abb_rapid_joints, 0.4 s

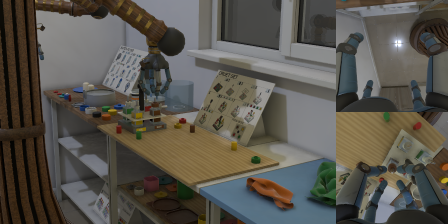R joints 33 55 -97 107 54 -94 -1, 550 -9 195, 1 0 -100, 24 97 0, 47, tips 0 -33 179, 33 0 179, 0 33 179, -33 0 179. L joints 21 68 101 130 -66 -96 -20, 111 655 309, 0 0 -100, 66 -75 0, 195, tips 0 110 179, 110 0 179, 0 -110 179, -110 0 179. Torso joints 561. Base. Camera -548 -2062 698, 48 84 -25, 87 -49 0
T_ROB_R: MoveAbsJ [32.7,54.6,-97.4,106.9,53.6,-93.8,-0.8], vmax, fine, tool0;
T_ROB_R: g_MoveTo 46.6;
T_ROB_R: Set_thumb [0.0,-33.0,178.9];
T_ROB_R: Set_index [33.0,-0.4,179.0];
T_ROB_R: Set_middle [-0.1,33.2,179.0];
T_ROB_R: Set_ring [-33.4,0.3,178.6];
T_ROB_L: MoveAbsJ [20.5,67.9,100.7,130.5,-66.0,-96.4,-20.5], vmax, fine, tool0;
T_ROB_L: g_MoveTo 195.4;
T_ROB_L: Set_thumb [0.0,109.7,178.9];
T_ROB_L: Set_index [109.7,0.0,178.9];
T_ROB_L: Set_middle [0.0,-109.8,178.8];
T_ROB_L: Set_ring [-109.8,0.0,178.8];
Set_torso [561.0];
Set_base [0.0,0.0,0.0];

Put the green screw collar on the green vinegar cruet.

T_ROB_R: MoveAbsJ [38.9,56.6,-97.6,110.1,55.7,-94.9,-4.6], vmax, fine, tool0;
T_ROB_R: g_MoveTo 46.1;
T_ROB_R: Set_thumb [0.0,-32.9,178.9];
T_ROB_R: Set_index [33.2,-1.1,179.2];
T_ROB_R: Set_middle [0.6,33.3,179.1];
T_ROB_R: Set_ring [-33.3,0.2,178.6];
T_ROB_L: MoveAbsJ [20.5,67.9,100.7,130.6,-66.1,-96.5,-20.6], vmax, fine, tool0;
